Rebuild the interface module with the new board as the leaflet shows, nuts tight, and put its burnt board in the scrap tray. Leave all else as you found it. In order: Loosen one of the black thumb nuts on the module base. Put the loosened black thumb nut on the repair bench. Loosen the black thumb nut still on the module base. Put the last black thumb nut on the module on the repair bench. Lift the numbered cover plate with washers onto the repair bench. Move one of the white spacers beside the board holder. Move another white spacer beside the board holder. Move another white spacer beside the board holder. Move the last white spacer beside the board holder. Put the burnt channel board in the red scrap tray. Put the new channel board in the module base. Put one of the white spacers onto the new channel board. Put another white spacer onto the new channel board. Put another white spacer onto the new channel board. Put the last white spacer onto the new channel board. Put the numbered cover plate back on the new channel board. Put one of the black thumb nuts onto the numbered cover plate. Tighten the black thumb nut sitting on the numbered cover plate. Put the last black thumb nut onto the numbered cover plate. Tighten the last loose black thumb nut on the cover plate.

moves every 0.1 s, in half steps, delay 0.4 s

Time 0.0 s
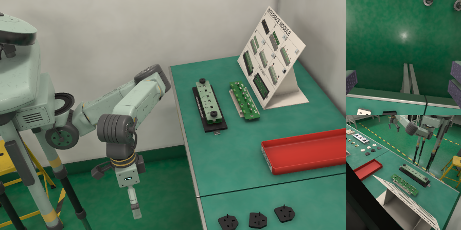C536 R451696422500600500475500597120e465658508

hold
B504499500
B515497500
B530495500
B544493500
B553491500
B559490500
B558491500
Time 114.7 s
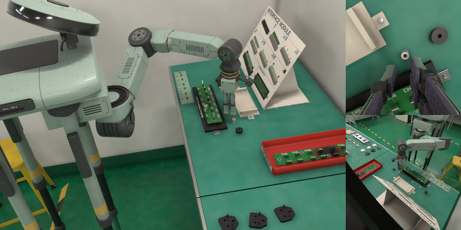C536 R532721548499600500471500404021e452662590

hold
R500508500
R500518500
R500520500
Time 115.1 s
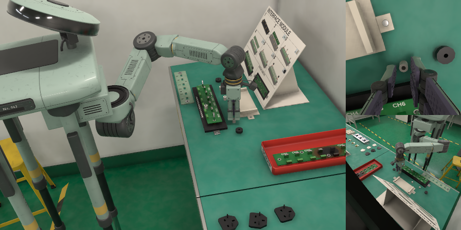C536 R533726547499600500487500401021e454667591

R500516500500500500487
hold
hold
R500500500
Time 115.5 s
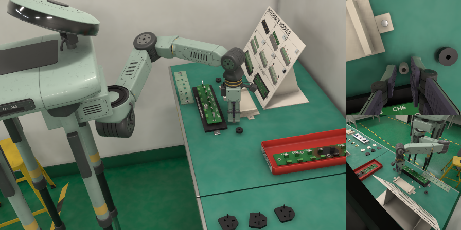C536 R533728547500600500487500401021e454668591

hold
hold
hold
R500500500500500500490
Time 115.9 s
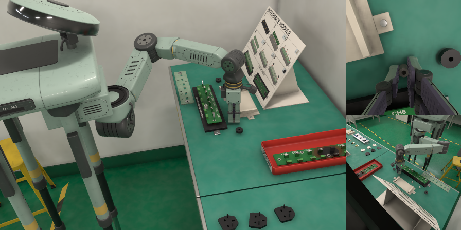C536 R533730547500600500487500401011e455669591

R500496500500494500500
R500476500500474500500
R497454500500450500500
R490438499500424500500e487470494
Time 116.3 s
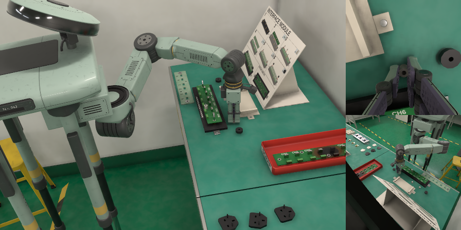C536 R533730547500600500487500401011e454669591

R481434497500404500500e480474496
R464442493500396500500e470480501
R448454490500396500500e458482504
R435474490500394500500e451498511
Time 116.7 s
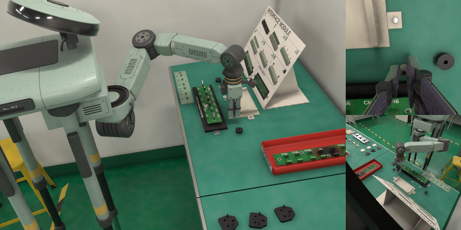C536 R533723547500600500513500401011e454665590

R431494489499398502500e445496509
R442510491499418502500e457502508
R463516495499444502500e478518510
R483512499499470502500e495522509
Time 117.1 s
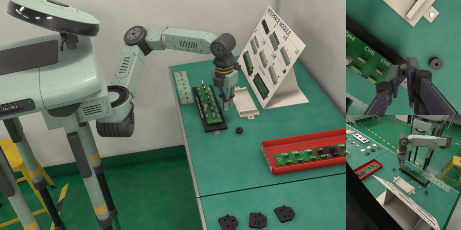C536 R524711545501600500578499437011e447660590

R496504499
hold
hold
R500502500
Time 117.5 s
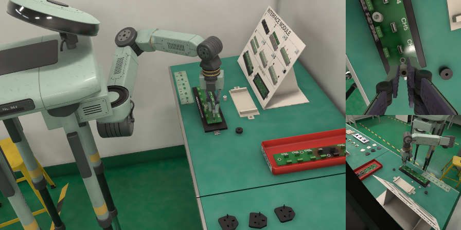C536 R514713544501600500599499486011e438662592

R500504500
R500508500
R500514500
R500526500
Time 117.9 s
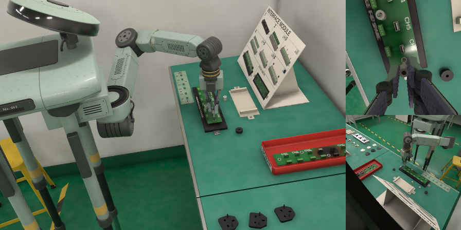C536 R513713544500600500599500488011e438663593

R500536500
R500536500
R500528500
R500516500
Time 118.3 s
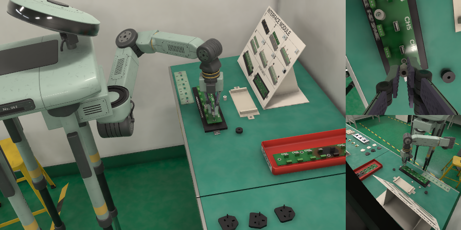C536 R513716544500600500599500487011e438664593

hold
hold
R500500500500500500510
hold
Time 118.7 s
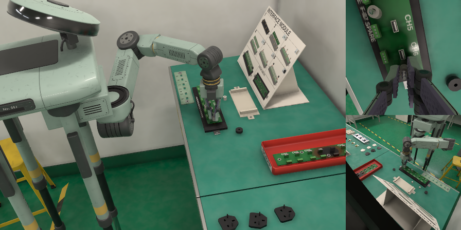C536 R513722544500600500599500487011e438666594

hold
hold
hold
R500490500
R500480500
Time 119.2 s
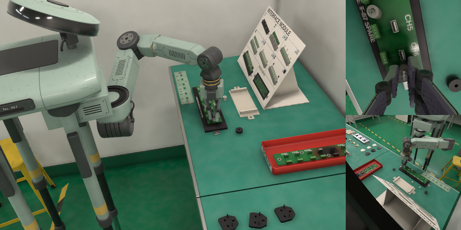C536 R513723544500600500599500487015e438667594

R500468500
R502462504
R509466526499496502500
R519476552499492502500
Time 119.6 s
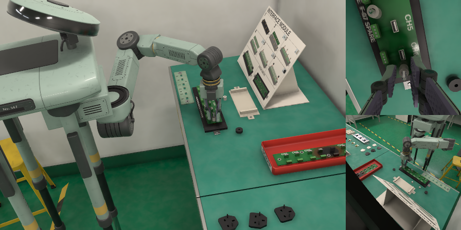C536 R513722544500600500599500487021e438666594

R530488585500486500500e491510505
R539496612500484500500e495516506
R542506624500482500500e500518506
R544514625503482500500e506518505
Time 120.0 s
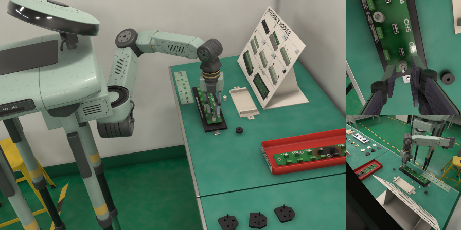C536 R514715546500600500599500488021e437663593

R538534610503484500500
R530552588503484500500
R519556555501488498500
R508544522501494498500
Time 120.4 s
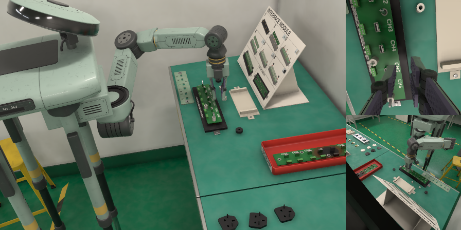C536 R522713567500600499600500500021e436666594

R502526504
hold
hold
hold
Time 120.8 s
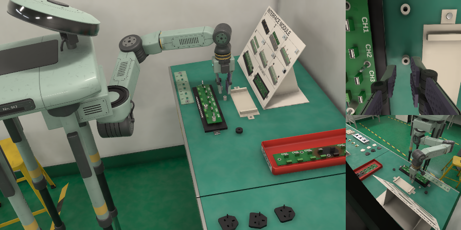C536 R528722587499600499599501511021e439672595

R501508498
R503518500
R503520500
R500516500
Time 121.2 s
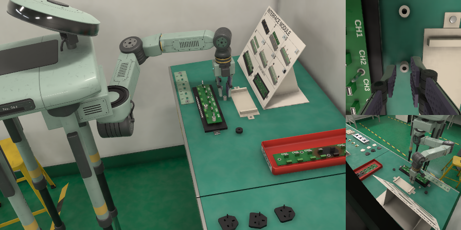C536 R528726587500600500599500511021e438673596

hold
hold
R500500500
R500500500500500500487
